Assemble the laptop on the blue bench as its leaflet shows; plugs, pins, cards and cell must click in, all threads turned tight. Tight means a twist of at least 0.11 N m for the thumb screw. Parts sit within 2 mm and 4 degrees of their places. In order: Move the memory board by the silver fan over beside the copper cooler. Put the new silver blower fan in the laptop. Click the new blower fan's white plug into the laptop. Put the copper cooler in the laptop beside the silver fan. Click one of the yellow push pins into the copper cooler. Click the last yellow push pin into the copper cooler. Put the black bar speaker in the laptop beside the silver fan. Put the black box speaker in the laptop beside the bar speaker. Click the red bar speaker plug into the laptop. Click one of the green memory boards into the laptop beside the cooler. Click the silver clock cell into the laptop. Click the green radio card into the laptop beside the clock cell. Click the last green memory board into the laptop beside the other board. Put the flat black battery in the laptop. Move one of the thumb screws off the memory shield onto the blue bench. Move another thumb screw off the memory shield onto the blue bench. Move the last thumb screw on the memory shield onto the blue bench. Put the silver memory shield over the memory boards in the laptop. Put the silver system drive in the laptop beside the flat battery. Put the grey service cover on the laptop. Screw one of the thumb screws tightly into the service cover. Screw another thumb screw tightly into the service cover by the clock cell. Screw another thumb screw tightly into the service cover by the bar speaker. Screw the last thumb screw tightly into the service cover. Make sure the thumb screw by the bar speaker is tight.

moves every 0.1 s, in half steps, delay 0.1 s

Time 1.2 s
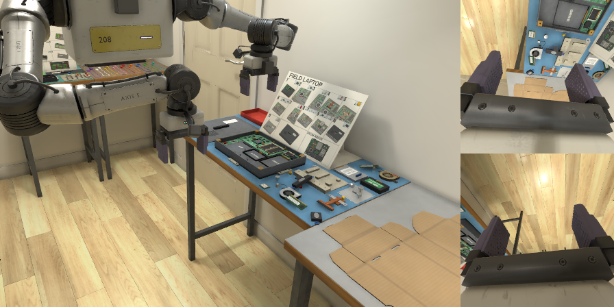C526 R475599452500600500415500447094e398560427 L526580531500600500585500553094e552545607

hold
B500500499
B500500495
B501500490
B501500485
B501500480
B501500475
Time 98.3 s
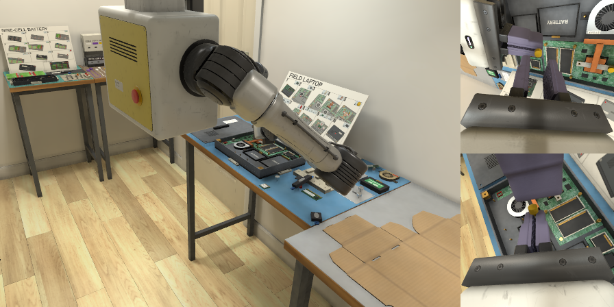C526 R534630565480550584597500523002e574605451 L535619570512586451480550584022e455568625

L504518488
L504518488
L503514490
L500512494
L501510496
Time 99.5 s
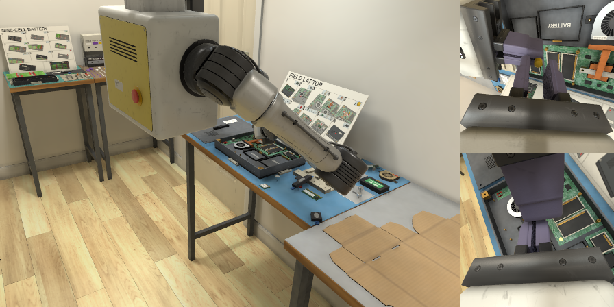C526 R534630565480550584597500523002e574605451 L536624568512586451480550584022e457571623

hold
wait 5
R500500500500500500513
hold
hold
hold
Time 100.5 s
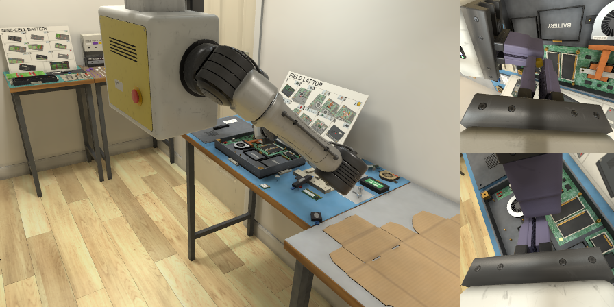C526 R534630565480550584597500523002e574605451 L536624568512586451480550584009e457571623

hold
hold
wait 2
R501494491
R506486476
R510476458 L505504507507500502500
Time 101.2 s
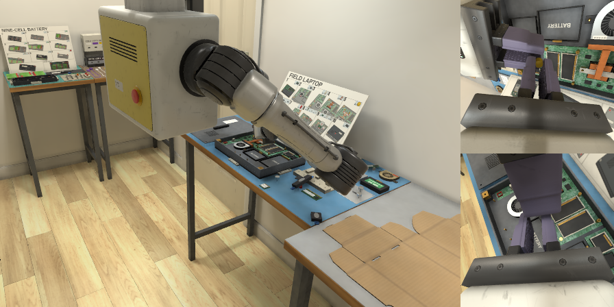C526 R534629565480550584597500523015e574605450 L536624568512586451480550584009e457571623

R515466441e523470445 L510510522518498504500
R521470435493500498500e529456445 L515526543533494509500
R532488435479500495500 L523548564550490514500
R545502429465500491500 L526562573557490516500
R559508411454500489500 L524564566552492513500
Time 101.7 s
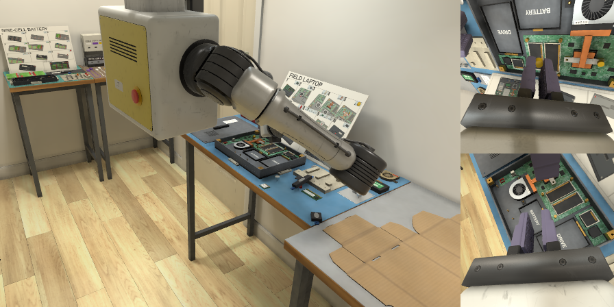C526 R539623550481556581597500523015e580595438 L539630576507596472474528592009e463568622

R568510393445500488500 L516560545536494511500e543502478
R570510386440500487500 L506556521519498506500
R572508385440498487500 L501540508
R570506386440498487500 L499518503
R568504388442500487500 L500504500
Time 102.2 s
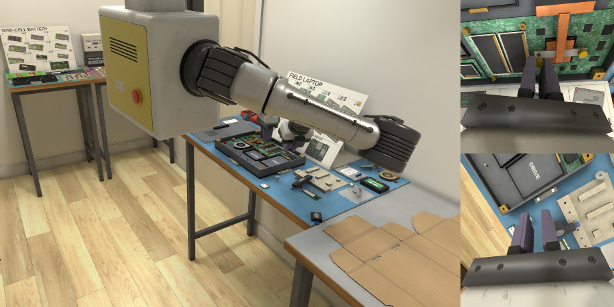C526 R556625523489588546597500523015e588574425 L542644587500600500469500595009e472570617

R566502394444500486500e504454471
R557504410454500489500e501464480
R540508435466500493500
R524510462477500495500
R511506483
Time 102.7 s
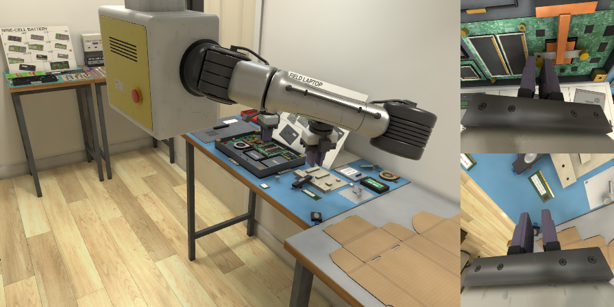C526 R571626498499600505597500523015e589564418 L543645587500600500469500595009e472570617

R503502497
hold
hold
L500504500500498500500
L500510500
L500512500
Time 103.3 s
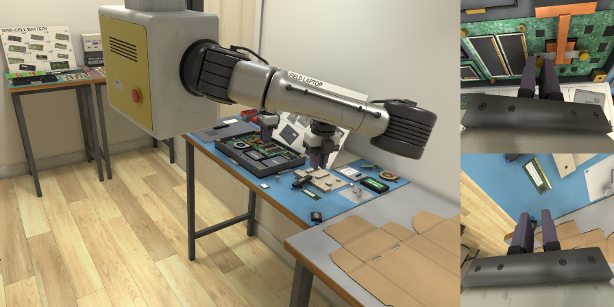C526 R573627496500600500597500523015e589564418 L542645587500600500468500595009e472570617

L500512500
L500514500
L500516500
L500518500
L500520500
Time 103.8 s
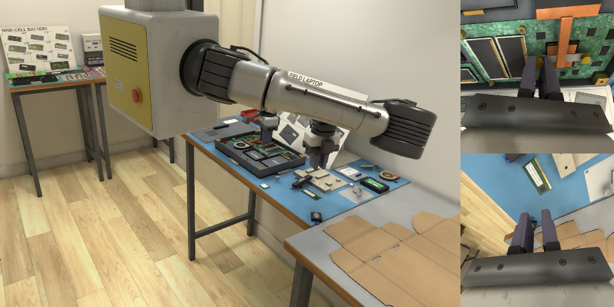C526 R573627496500600500597500523015e589564418 L542647587500600499468500595009e472571616

hold
hold
L500508500
L500500500
L500498500
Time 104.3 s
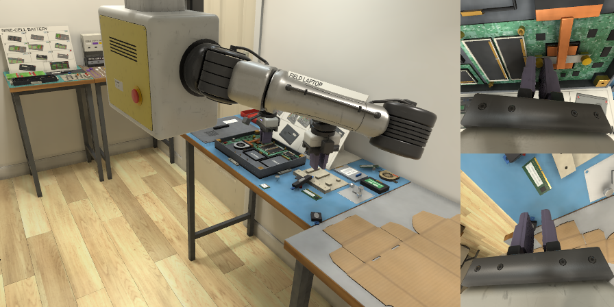C526 R573627496500600500597500523015e589564418 L542647587500600500468500595009e472572616

L500494500
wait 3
L500494500500500500510
L500494500500500500508
hold
hold
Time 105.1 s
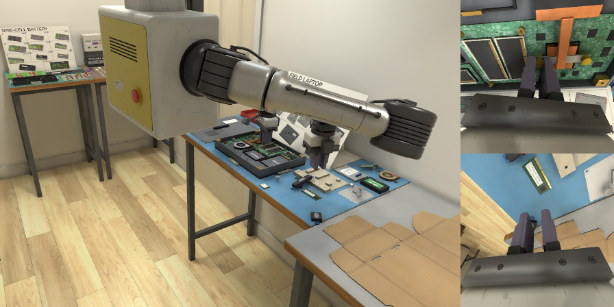C526 R573627496500600500597500523015e589564418 L543647587501600500468500595013e472572616

L498494501
L500480500
L500468500
L500464500
L500474500
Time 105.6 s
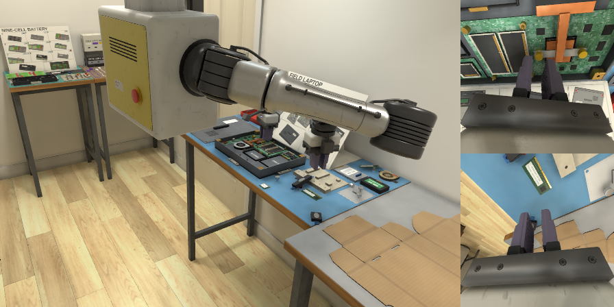C526 R573627496500600500597500523015e589564418 L542643587500600500468500595017e471569617

L500488500
hold
hold
hold
R513500478 L508500474502514499540e518496491
R531500455 L516500443505530496540e536496481
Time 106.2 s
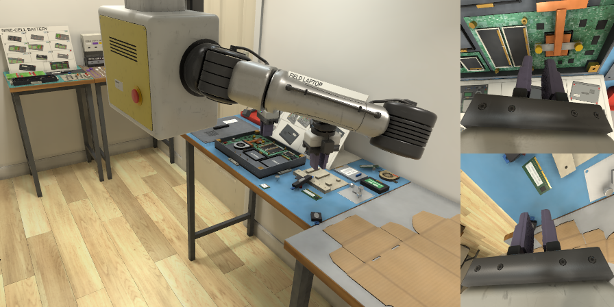C526 R573627496500600500597500523015e589564418 L542639587500600500468500595017e471568618

R548500427 L528500411506544494540e547496472
R558500411 L533502395507554491540e557502463
R563500403 L536500387507560491540e564502454
R562500401 L535500385507562491540e568500446
R562500406 L535500383507562489540e565500443
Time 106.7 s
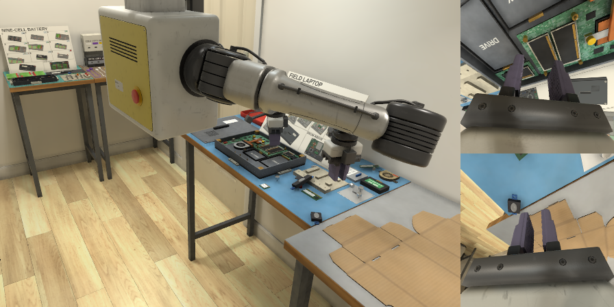C526 R585627477500600500597500523015e581559399 L549639564507600504508495600042e484567610

R556500414 L534498382504562488535e561502440
R544500433 L537498383502562487500e558504437
R532500453 L535498385502560487500e555504434
R518500474 L533498390502556487500e547504436
L529502403500550489500e539506442
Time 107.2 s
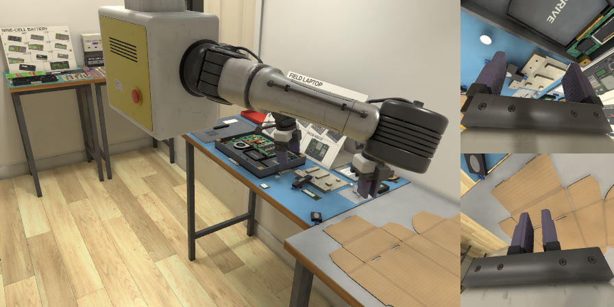C526 R598627457500600500597500523015e572554385 L559639533520598500560487579086e501568593

L521510429499538492500e528508454
L512514455500524494500
L505510479
hold
L500500500500500500500
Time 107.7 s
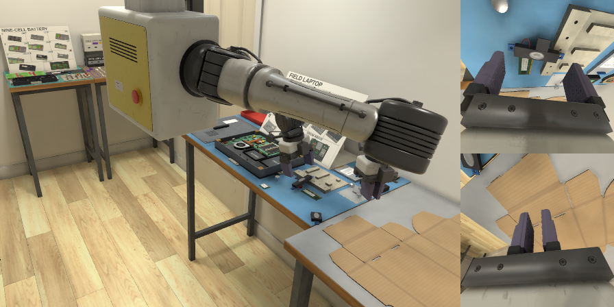C526 R599627456500600500597500523015e572554384 L564641516526596494580482557086e507570582

hold
L501504502
L504518501
L510534499
L510538499
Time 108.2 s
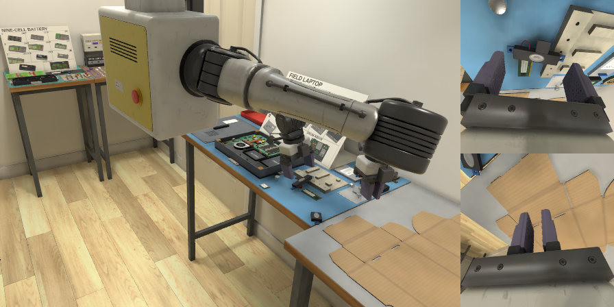C526 R599627456500600500597500523015e572554384 L565644516526596494580482557086e507571582

L508532497501500497500
L506522500
L504516499
L502510499
hold
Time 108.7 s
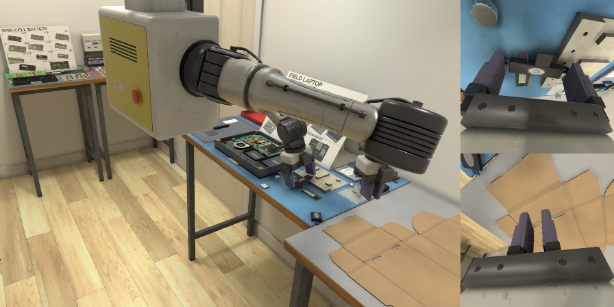C526 R599627456500600500597500523015e572554384 L566650516527596495580481557086e507576579

hold
L500498500500500500495
hold
hold
hold
L500500500500500500495
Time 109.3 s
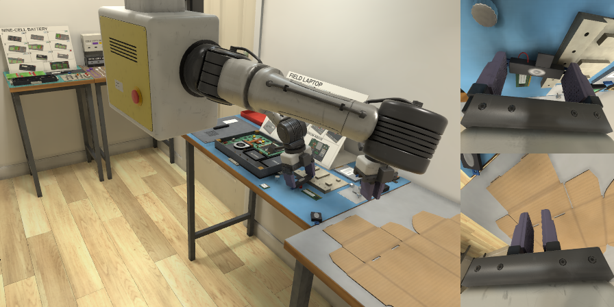C526 R599627456500600500597500523015e572554384 L566650516527596495580481557081e507576578

hold
L500500500500500500495
hold
L500500500500500500495
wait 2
L502474499
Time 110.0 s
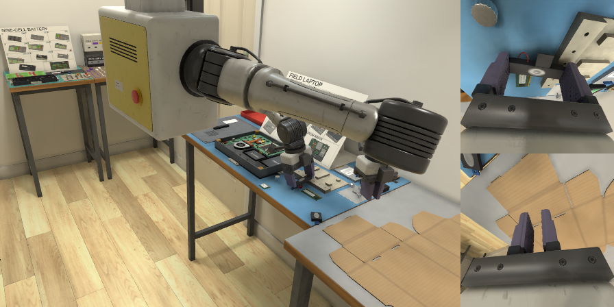C526 R599627456500600500597500523015e572554384 L566650516527596495580481557075e507576578

L503446497
L504418494e512448509
L504408494501504502500e510440511
L501418496501522504500e507444513
L493444505503540508500
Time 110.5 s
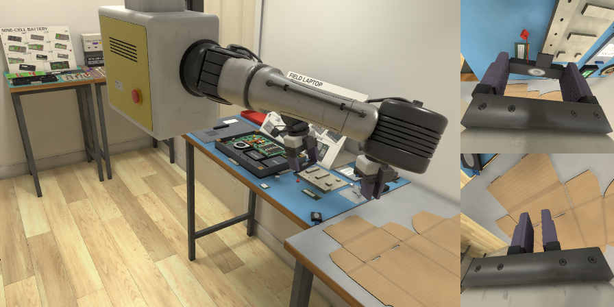C526 R599627456500600500597500523015e572553384 L567633515526596494582481555075e509566581

L481472519505552509500
L470492536505558509500
L458500553505560509500
L448502568505560509500
L441502578507560508500e456480562
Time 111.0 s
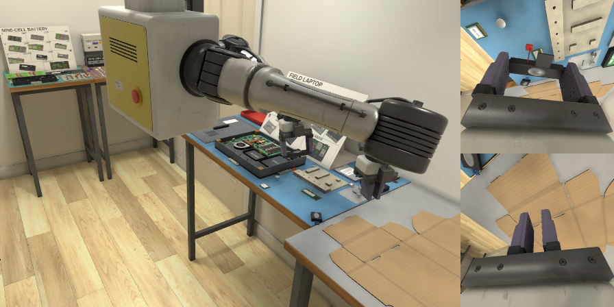C526 R599627456500600500597500523015e572553384 L560627523514598488599487508075e506559589

L437500584509562507500e451474564
L435500587510560505500e446472564
L435502591510560505500e443476561
L433500592510560503500e440472558
L433500592511560502500
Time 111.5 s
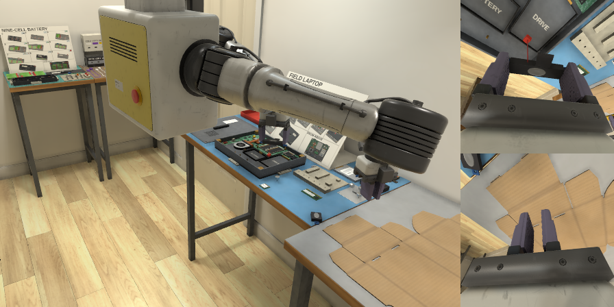C526 R599627456500600500597500523015e572553384 L543628546503600492588493453075e492553606

L435500591511560502500
L438500588510556503500
L442500582507540502500
L450500573504524501500
L460500559503512501500e442488529
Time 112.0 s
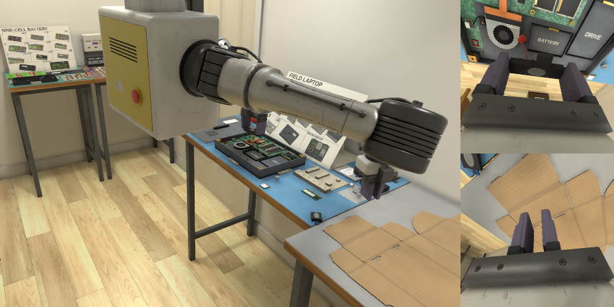C526 R599627456500600500597500523015e572553384 L526627570500600499558499418075e474547619

L467502546e456490520
L479512531e472498512
L487522517
L493516509
L498504505
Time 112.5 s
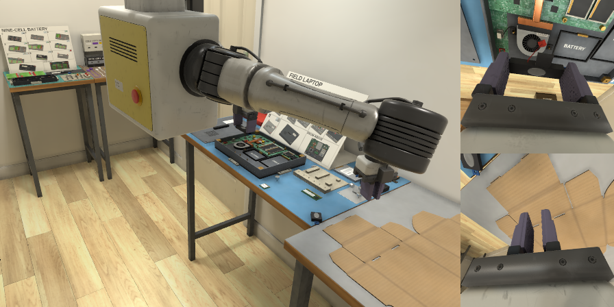C526 R599627456500600500597500523015e572553384 L519630579500600500555500416075e463546624

L499500503
hold
hold
hold
hold
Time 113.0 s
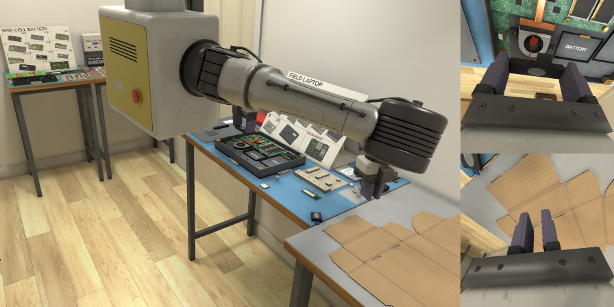C526 R599627456500600500597500523015e572553384 L519631579500600500555500416075e463547625

hold
hold
hold
hold
hold
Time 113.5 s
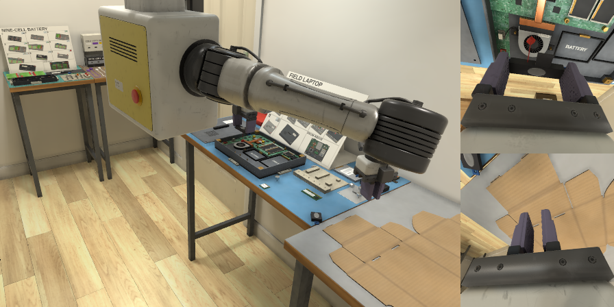C526 R599627456500600500597500523015e572553384 L519631579500600500555500416075e463547625

hold
hold
hold
hold
hold
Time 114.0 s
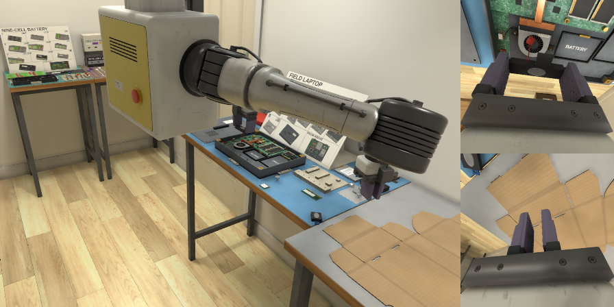C526 R599627456500600500597500523015e572553384 L519631579500600500555500416075e463547625

hold
L505504496
L508508493
L508510493
L505510496
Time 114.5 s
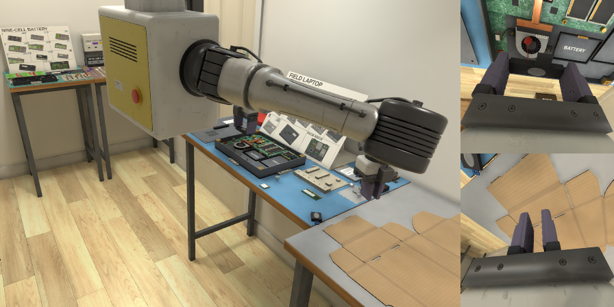C526 R599627456500600500597500523015e572553384 L520632578500600500555500416075e464547624

hold
L500502500
hold
L498500501
L494500500
